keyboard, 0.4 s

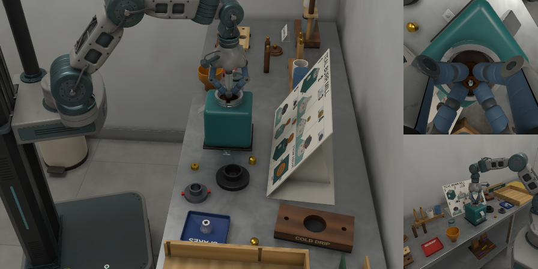R 56 865 1265, 0 100 0, 4 0 100, 15, tips 0 -17 156, 17 0 157, 0 17 156, -17 0 156. Base. Camera 1057, -2 64 77, 100 3 0

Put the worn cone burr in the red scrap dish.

> d1 r43 w6 x15 thumb 0 3 -1 index -4 0 -3 middle 0 -4 -2 ring 4 0 -2
